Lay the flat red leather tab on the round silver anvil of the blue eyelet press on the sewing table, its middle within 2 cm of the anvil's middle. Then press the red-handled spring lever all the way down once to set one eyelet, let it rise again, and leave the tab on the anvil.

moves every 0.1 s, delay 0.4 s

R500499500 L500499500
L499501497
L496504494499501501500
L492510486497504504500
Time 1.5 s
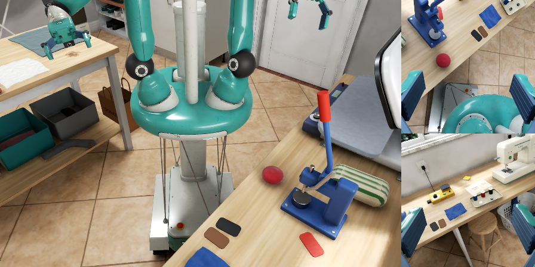C540 R410591447542517411410515460096e448552520 L580579466481575437407466488096e541559549

L488515477496505505500
L484521470496506507500
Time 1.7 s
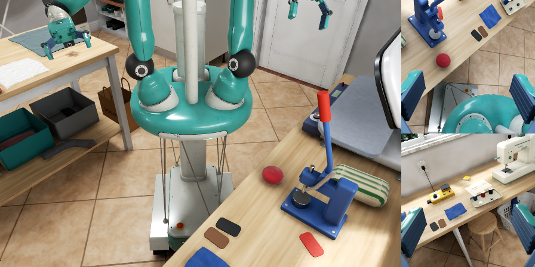C540 R410591447542517411410515460096e448552520 L579580465481575436407466488096e541559549

L480526465495506508500
L478528462495505509500
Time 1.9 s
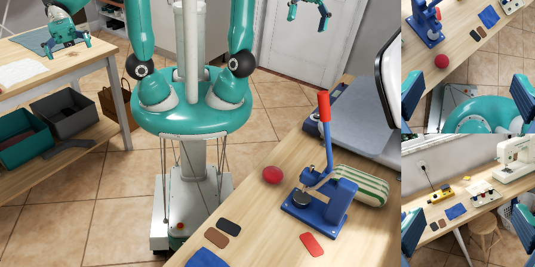C540 R410591447542517411410515460096e448552520 L578582463477573436407464492096e542559549

L478528462496505509500
L479528462497504508500
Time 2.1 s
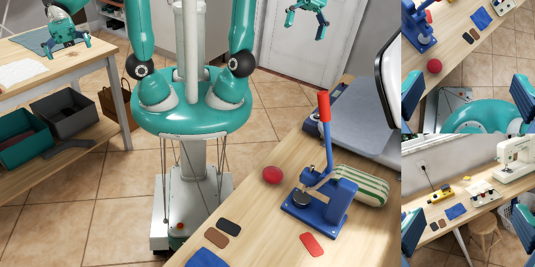C540 R410591447542517411410515460096e448552520 L574587456471570435409459497096e546559548

L479528462498502507500
L479528462499501506500
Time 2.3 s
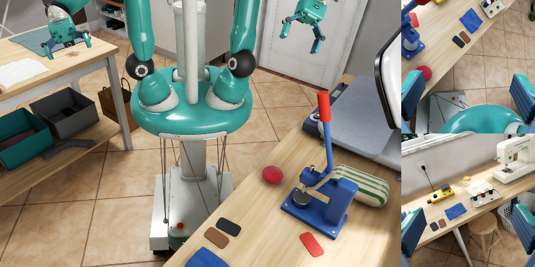C540 R410591447542517411410515460096e448552520 L570593448464565434412453502096e551558546

L479529462500500506500
L479529461501500504500
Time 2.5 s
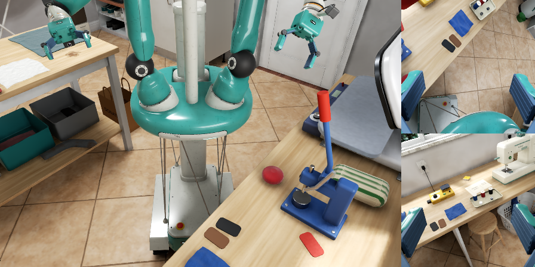C540 R410591447542517411410515460096e448552520 L565600439457562434415448506096e557557541

L480529461501499503500
L480528462501498502500
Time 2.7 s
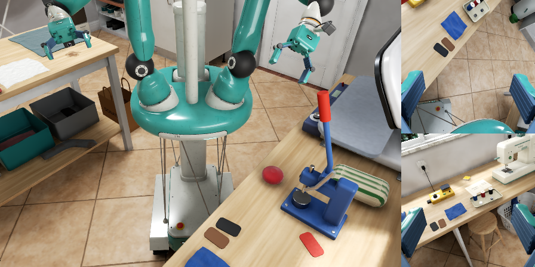C540 R410591447542517411410515460096e448552520 L560606431454559434418444507096e562557535

L480529462501498500500
L481529462502497499500
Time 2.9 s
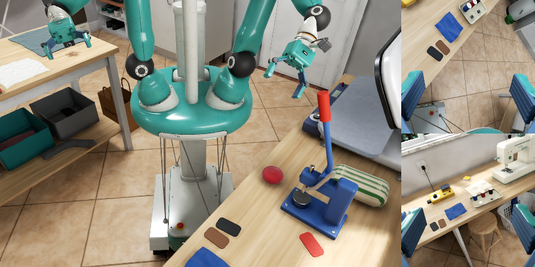C540 R410591447542517411410515460096e448552520 L556613423452558435420441506096e567556527

L483530461502496498500
L486531461502495497500
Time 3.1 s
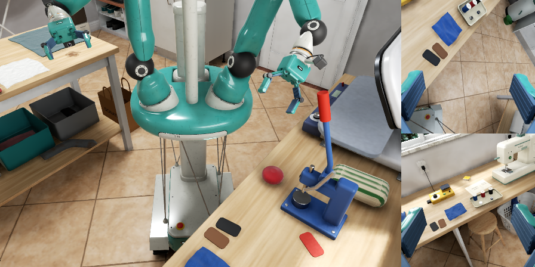C540 R410591447542517411410515460096e448552520 L551619414451558435421439505096e570557517

L489532461501493496500
L493533463501491494500
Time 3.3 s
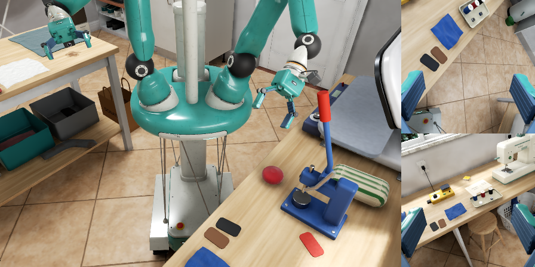C540 R410591447542517411410515460096e448552520 L547626406453560435420440502096e572558507

L498534465502490493500
L503533467502489492500
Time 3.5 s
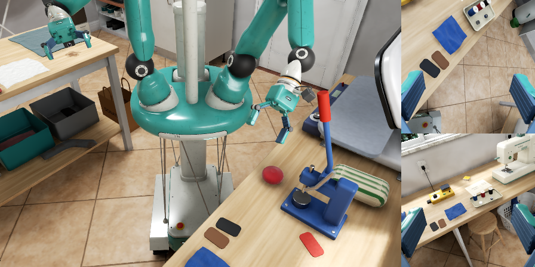C540 R410591447542517411410515460096e448552520 L544634397457562435419442498096e573560496

L508531470503488491500
L513529474503487490500
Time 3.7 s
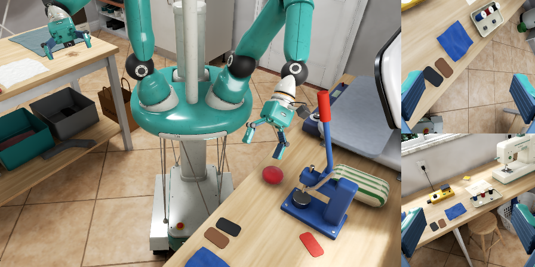C540 R410591447542517411410515460096e448552520 L542641389463565433417445493096e572563486

L517528477503486489500
L521527481504486490500
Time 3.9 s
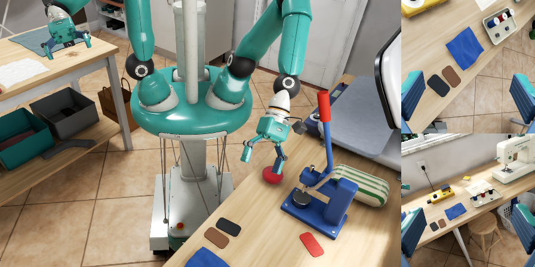C540 R410591447542517411410515460096e448552520 L542649382472568432415450485096e570566477

L525526485504486490500
L529524488504486490500
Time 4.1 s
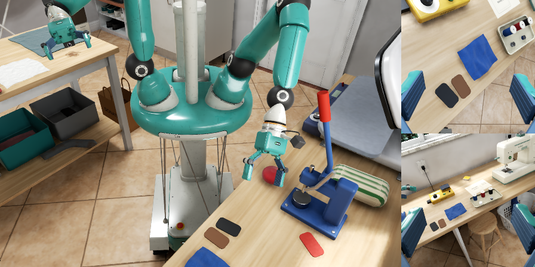C540 R410591447542517411410515460096e448552520 L545657376484571432413457475096e568570470

L531523490505486490500
L533523492505486491500
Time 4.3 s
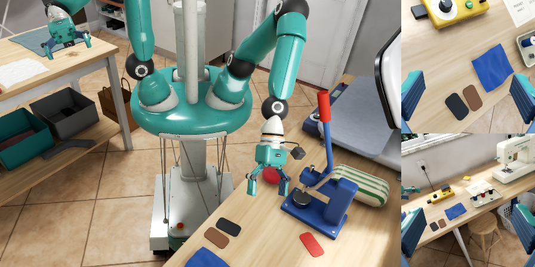C540 R410591447542517411410515460096e448552520 L549663372496574433413465465096e566574464

L534524493505485491500
L534526492505485492500
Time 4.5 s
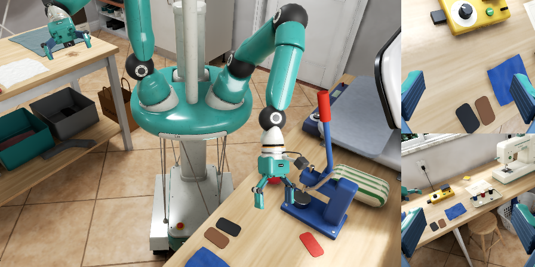C540 R410591447542517411410515460096e448552520 L555669369509576436415472455096e565578459

L534527493505485492500
L533528494505485492500
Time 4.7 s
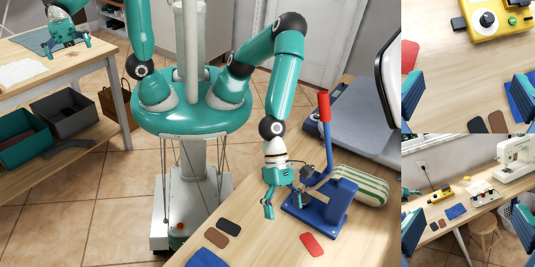C540 R410591447542517411410515460096e448552520 L562674367521578441419480445096e565582455

L530530495505486493500
L525531496503490495500
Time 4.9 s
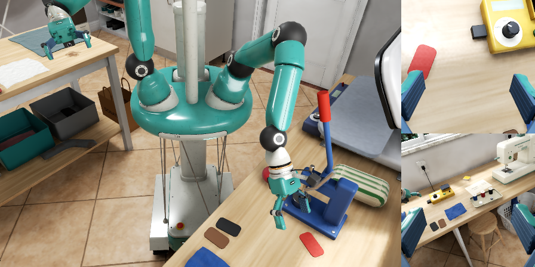C540 R410591447542517411410515460096e448552520 L570680366532579447424487436096e564588450

L520531497501495497500
L514525499
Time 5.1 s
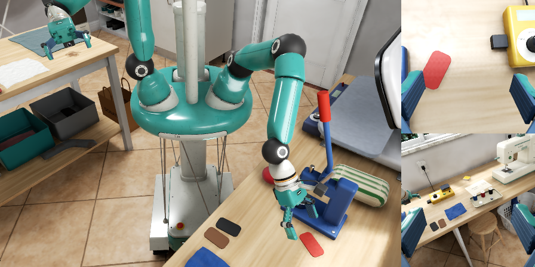C540 R410591447542517411410515460096e448552520 L577687364542579455432494427096e564595445

L508517500
L504508500
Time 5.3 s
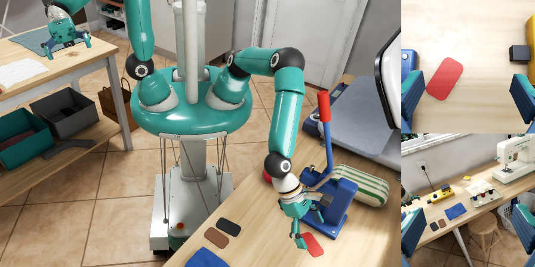C540 R410591447542517411410515460096e448552520 L583694363548578461438499422096e564603441

hold
hold
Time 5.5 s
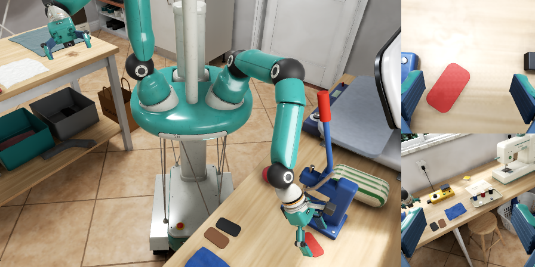C540 R410591447542517411410515460096e448552520 L586701363550578462439500421096e565608439

hold
hold
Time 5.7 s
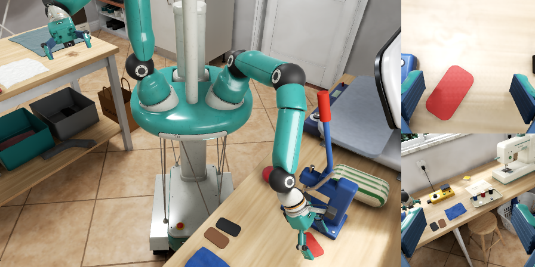C540 R410591447542517411410515460096e448552520 L587703363550578462439500421096e566610439

hold
L499497500
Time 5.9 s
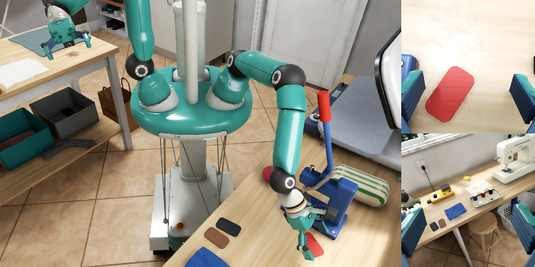C540 R410591447542517411410515460096e448552520 L587703363550578462439500421096e566610439

hold
hold
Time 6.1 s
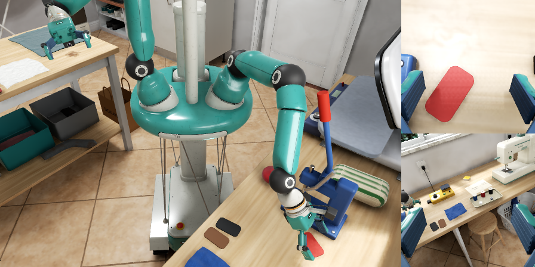C540 R410591447542517411410515460096e448552520 L587703363550578462439500421096e566610439

hold
L502502502500500500476
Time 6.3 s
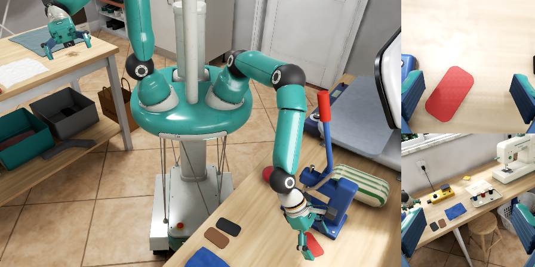C540 R410591447542517411410515460096e448552520 L587703363550578462439500421096e566610439

L503506504
L504510505
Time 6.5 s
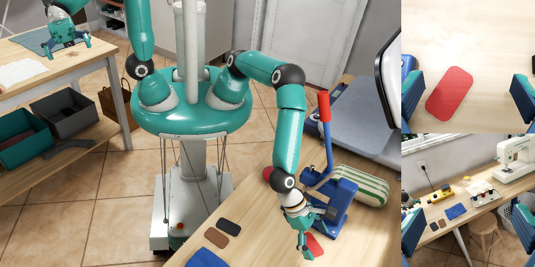C540 R410591447542517411410515460096e448552520 L587703363550578462439500421096e566610439

L504513506
L504513506
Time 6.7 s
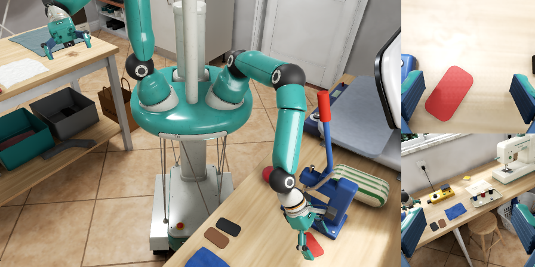C540 R410591447542517411410515460096e448552520 L587703363550578462439500421096e566610439

L503511504
L502508502
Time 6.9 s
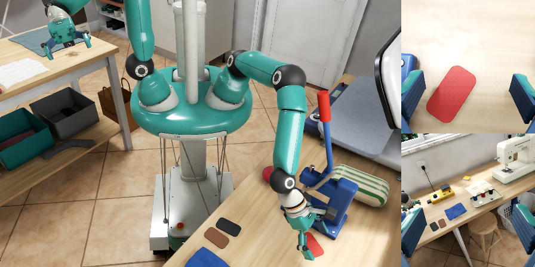C540 R410591447542517411410515460096e448552520 L588705364550578461439500421088e566611439

L500507501
L499505501
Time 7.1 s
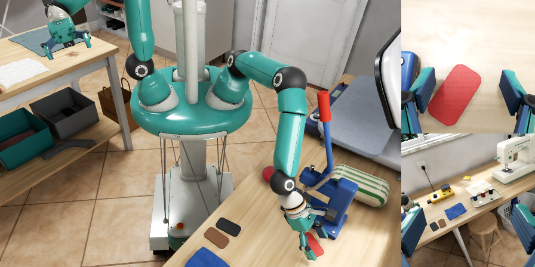C540 R410591447542517411410515460096e448552520 L589709365550578462439500421072e567613438

L499502501
L496502501
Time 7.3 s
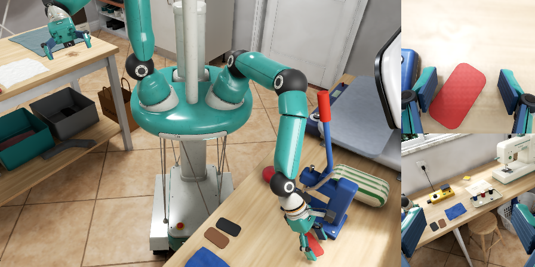C540 R410591447542517411410515460096e448552520 L589711366550578462439500421072e568614438

L493502501
L489502501
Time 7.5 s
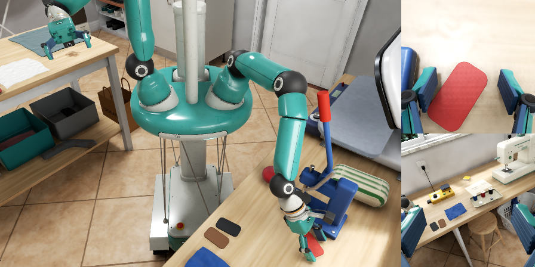C540 R410591447542517411410515460096e448552520 L589712366550578461439500421072e568615438

L487502502
L486502502
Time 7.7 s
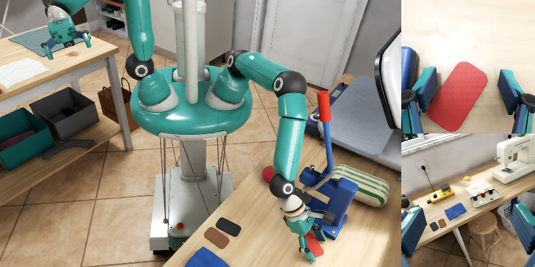C540 R410591447542517411410515460096e448552520 L589712366550577461439500421072e567615438

L487502502
L488502502
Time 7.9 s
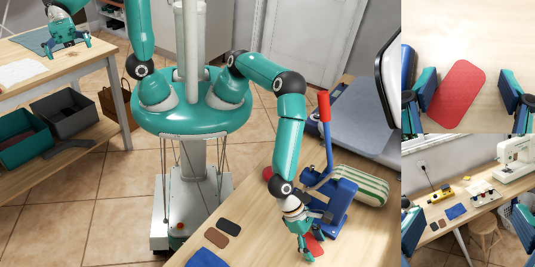C540 R410591447542517411410515460096e448552520 L587712366550577461439500421073e566615437

L490502501
hold
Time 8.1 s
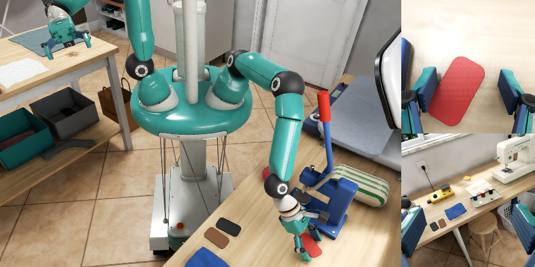C540 R410591447542517411410515460096e448552520 L585712366550577461439500421073e565615437

L497502501
hold
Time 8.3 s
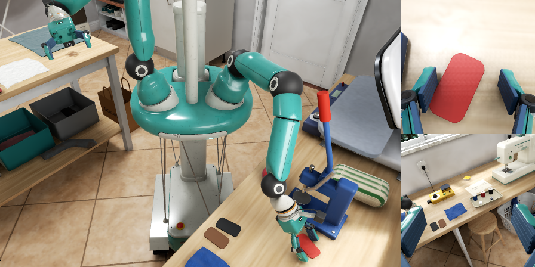C540 R410591447542517411410515460096e448552520 L583712366550577461439500421073e564614437

hold
L498500503500502501500
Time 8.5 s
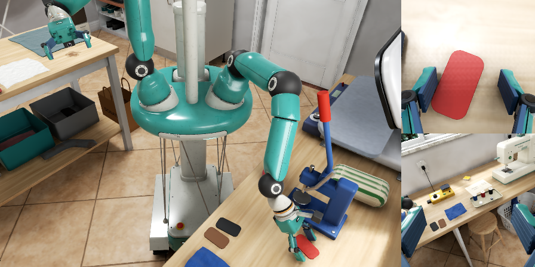C540 R410591447542517411410515460096e448552520 L582712366550577461439500421072e563614437

L498499506500505500495
L499497509500509500500
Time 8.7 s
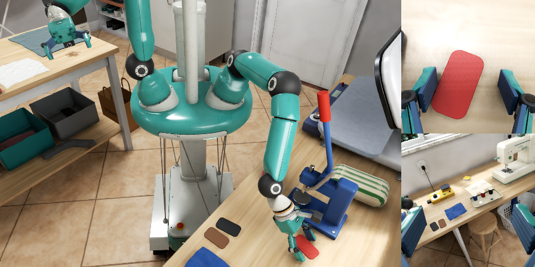C540 R410591447542517411410515460096e448552520 L582712366550577461439500421072e563614437

L499495512500512500490
L499496512499513500500
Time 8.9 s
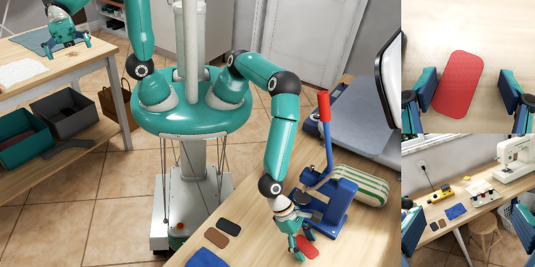C540 R410591447542517411410515460096e448552520 L581712366550577460438500422072e563614437

L499498511499512500500
L500501507500507500500
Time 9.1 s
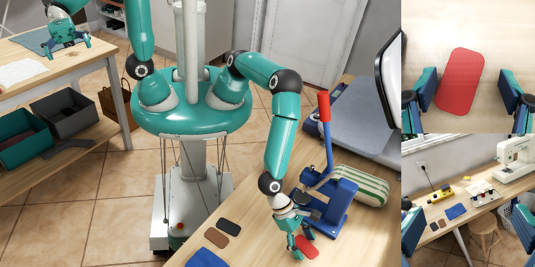C540 R410591447542517411410515460096e448552520 L581712368547577457433500426068e565612438

L500502503
L500502501500501500500
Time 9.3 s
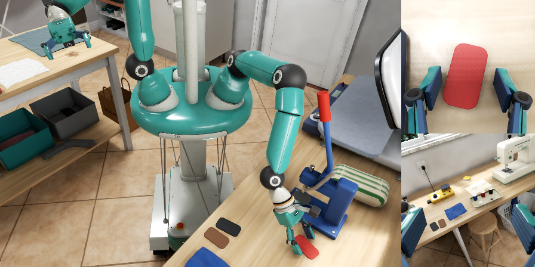C540 R410591447542517411410515460096e448552520 L581711371543577452426500433062e568609440

hold
L500501501
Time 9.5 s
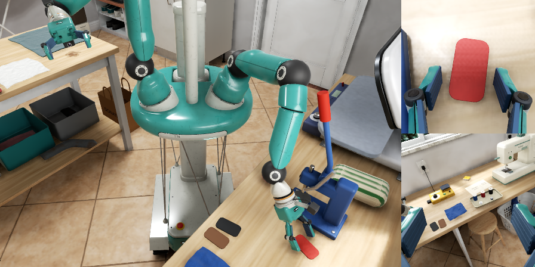C540 R410591447542517411410515460096e448552520 L581711372540577450422500438062e570607441

L500501501500499500460
L500501501500499500490
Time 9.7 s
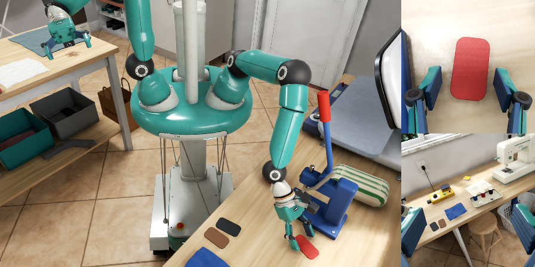C540 R410591447542517411410515460096e448552520 L580711372540576449421500438063e570608441

L500501501500500501490
L500502500501500501460
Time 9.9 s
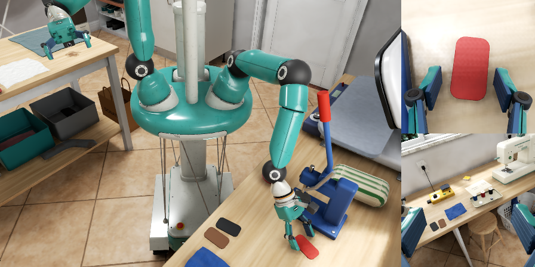C540 R410591447542517411410515460096e448552520 L580711372540576449421500438062e570608441

L500503499501500501460
L500502500500500500460
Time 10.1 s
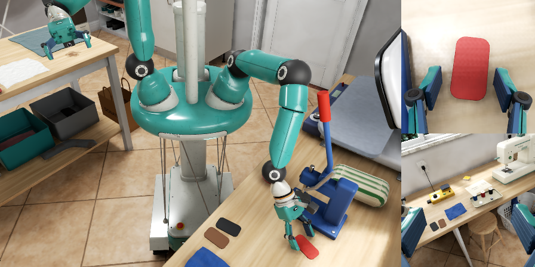C540 R410591447542517411410515460096e448552520 L580711373540576449422500438058e570607441

L500502500500500500490
L500502500500500500490
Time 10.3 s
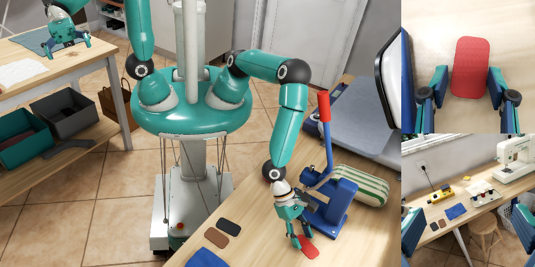C540 R410591447542517411410515460096e448552520 L580711373540576449421500438052e570607441

L500502500500500500490
L501503500501500501460
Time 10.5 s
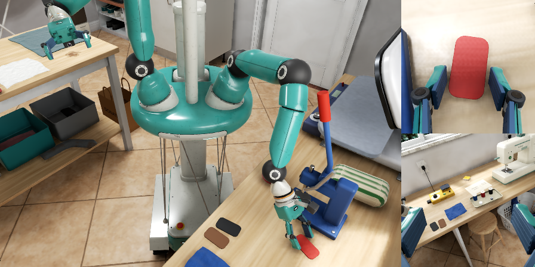C540 R410591447542517411410515460096e448552520 L580711373540576449421500438052e570607441

L501503500501500501490
L501503500500500500490
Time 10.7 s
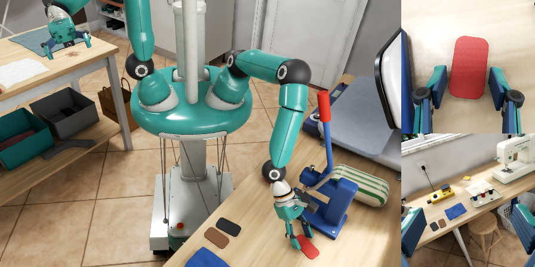C540 R410591447542517411410515460096e448552520 L580711373540576449421500438044e570607441

L501503500500500500490
hold
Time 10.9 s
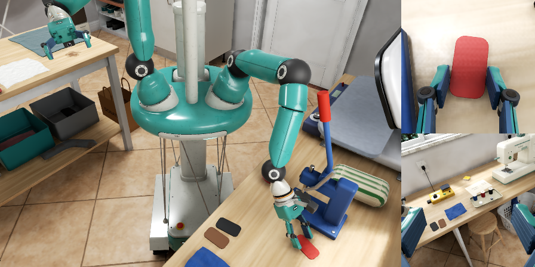C540 R410591447542517411410515460096e448552520 L580711373540576449421500438044e570607441

hold
hold
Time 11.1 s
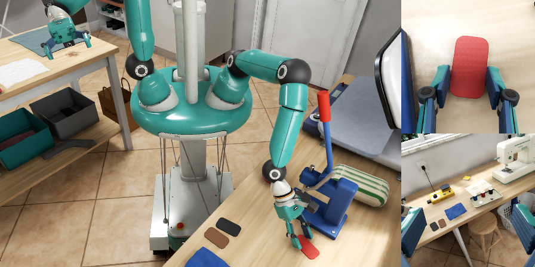C540 R410591447542517411410515460096e448552520 L580711373540576449421500438043e570607441

hold
L500497500
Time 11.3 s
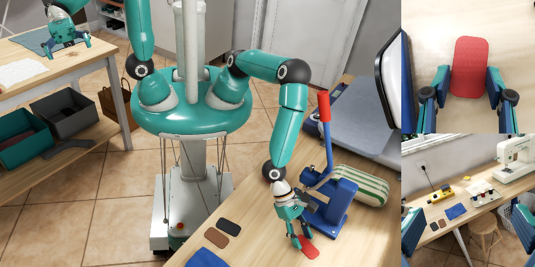C540 R410591447542517411410515460096e448552520 L580711373540576449421500439043e570607441

L500490501500499500500
L495476504500496500500
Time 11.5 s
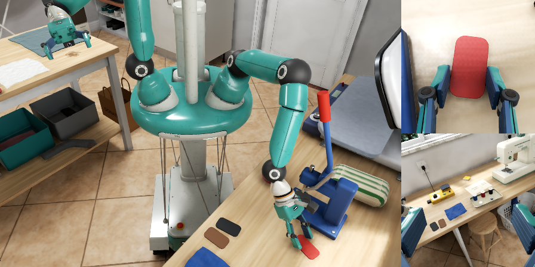C540 R410591447542517411410515460096e448552520 L580711373540576449421500439043e570607441

L489464510500493500500
L483459516500490500500
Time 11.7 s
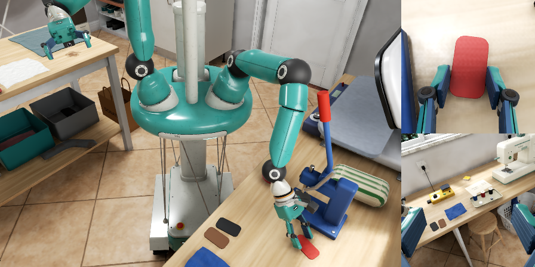C540 R410591447542517411410515460096e448552520 L580711373540577449421500439043e570607441

L477462522500487500500
L471472530501487500500
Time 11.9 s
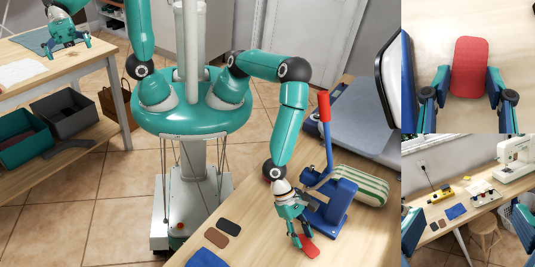C540 R410591446542517411410515460096e448552520 L580706373541576450423500437043e569603442

L466484537501487500500
L464494541500487500500
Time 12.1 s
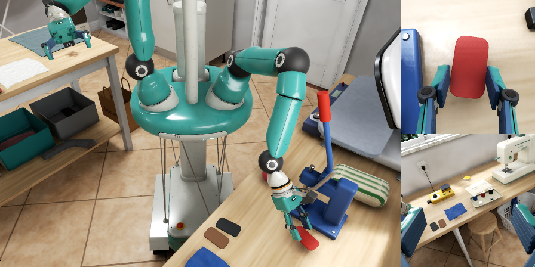C540 R410591447542517411410515460096e448552520 L576698377544576453427499431043e566596445

L468501543500487500500
L481505542501487500500
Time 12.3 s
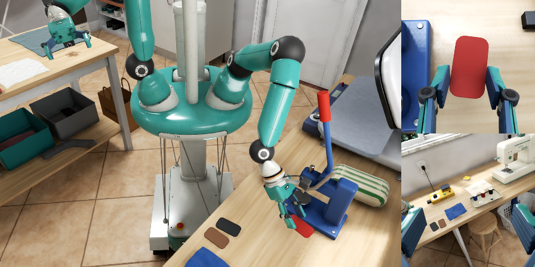C540 R410591447542517411410515460096e448552520 L570691383548577458434500425043e561590447

L496507540501486500500
L512508534501487500500
